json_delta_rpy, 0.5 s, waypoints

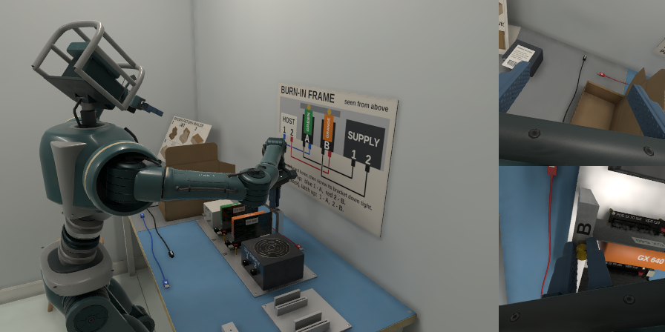R 565 -163 157, -1 -1 -100, -97 -26 1, 12. L 365 394 429, 86 2 -51, 3 -100 1, 110. Base. Camera -177 -1036 669, 56 77 -31, 81 -59 0

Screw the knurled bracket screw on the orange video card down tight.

{"right": {"position": {"x": 0.1, "y": 0.4, "z": 0.2}, "rotation": {"roll": -0.2, "pitch": 0.2, "yaw": -0.1}, "grip": 0.24}, "left": {"position": {"x": 0.1, "y": 0.0, "z": 0.0}}, "base": {"forward": -0.3, "left": 0.0, "turn_left": 0.0}}
